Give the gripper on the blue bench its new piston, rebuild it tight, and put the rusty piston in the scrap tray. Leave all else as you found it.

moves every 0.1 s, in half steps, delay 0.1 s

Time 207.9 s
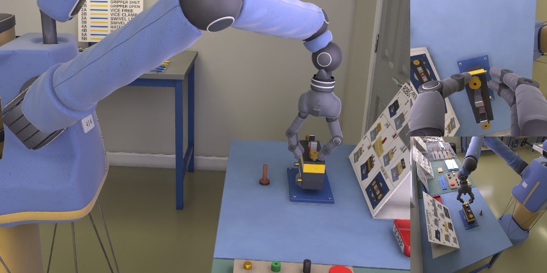C520 R575636593493600503407492537041t500469676i515533678m485533678e500525517

R483496558
R470496524
R477496493
R485498476
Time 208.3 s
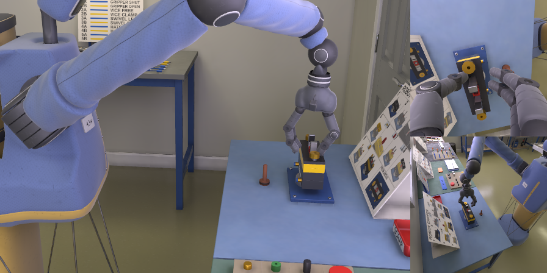C520 R571635599494600503407493537047t500463677i515533678m485533678e501525519

R489500471t500502499
R483500472t500506499
R477498474t500509499
R470498483t500512498
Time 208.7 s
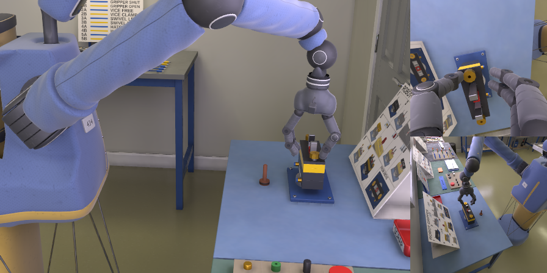C520 R570635593494600503407493536053t500457678i515533678m485533678e498525513

R465498494t500514498
R466498498t500515497
R475498497t500517497
R511496489t500514497e500502500
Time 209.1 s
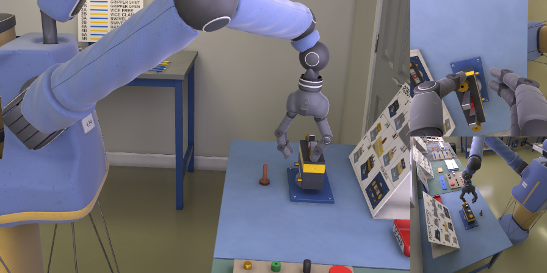C520 R564635591494600503408493538041t500469676i515533678m485533678e496525509

R548498482t500505499e512504519
R561498509t500495501e529508543
R551498544t500492502e537508560
R517496564t500493502e530504553
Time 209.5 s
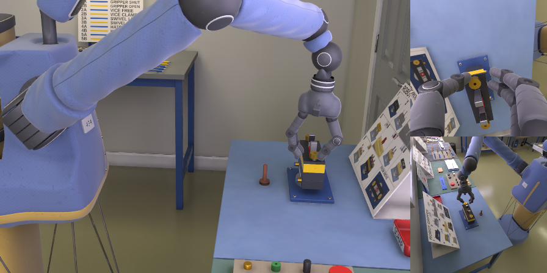C520 R575635593493600503407492537041t500469676i515533678m485533678e500525517

R483496558t500496501e515502526
R471496526
R475498493
R485500476
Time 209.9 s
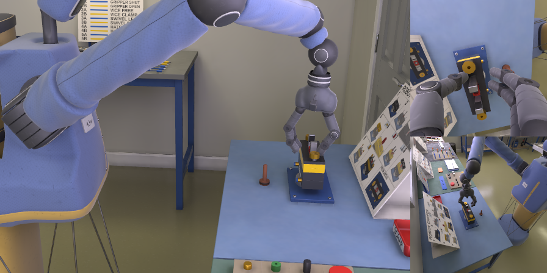C520 R571635599494600503407493537047t500464677i515533678m485533678e501525519

R489500471
R482500470t500505499
R477498474t500508499
R470498485t500511498
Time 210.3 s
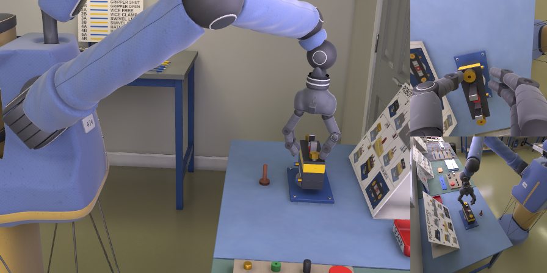C520 R570635594494600503407493536053t500457678i515533678m485533678e499525515

R465498494t500514498
R466498498t500516497
R475498495t500517497
R511496489t500514497e500502500
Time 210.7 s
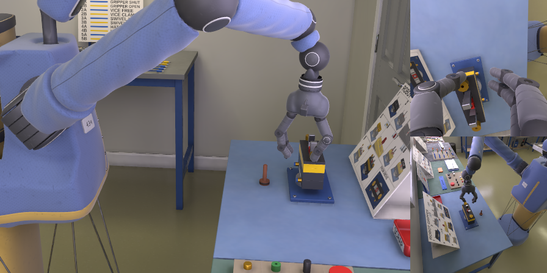C520 R564636591494600503408493538041t500469676i515533678m485533678e496525509

R549498484t500504499e512502519
R562498511t500495501
R553498544t500492502
R517498562t500493502
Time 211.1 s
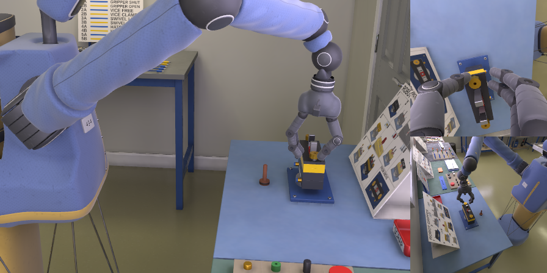C520 R574636592493600503407492537040t500471675i515533678m485533678e498525513

R482498556
R469496526
R475496493
R485498476
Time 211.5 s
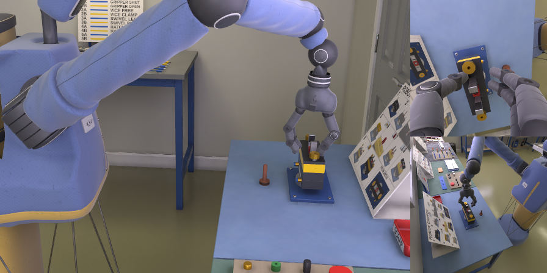C520 R571635599494600503407493537047t500463677i515533678m485533678e501525518

R489500471
R483500472t500506499
R477498476t500509498e490500479
R470498485t500512498e490500481
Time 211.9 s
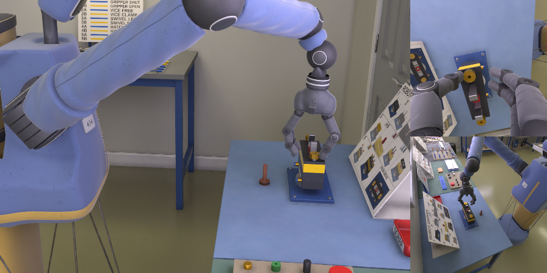C520 R570636593494600503407493537053t500457678i515533678m485533678e498525513

R465498494t500514498e490500483
R466498498t500516497
R473498495t500517497
R511496487t500515497
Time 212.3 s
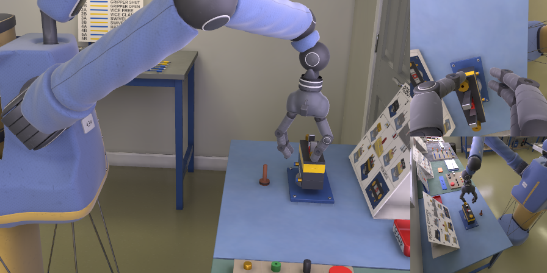C520 R564636591494600503408493538042t500469676i515533678m485533678e495524509

R548498482t500506499
R564500511t500495501
R554498546t500491502
R517496564
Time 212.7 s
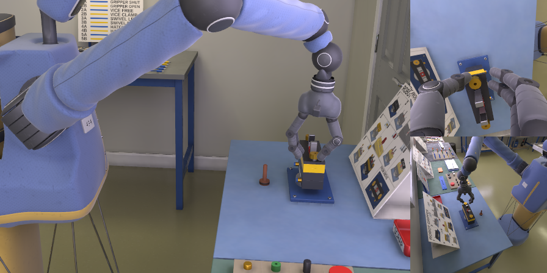C520 R574636591493600503407492537039t500471676i515533678m485533678e499526513

R482496556e511498529
R469496524
R475496493
R485500478
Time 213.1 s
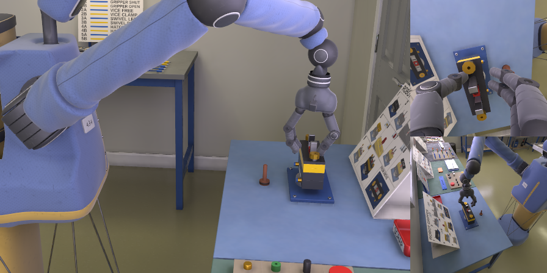C520 R572635599494600502407493537045t500465677i515533678m485533678e501525520

R489500471
R484500470t500505499
R477500474t500508499
R470498483t500511498
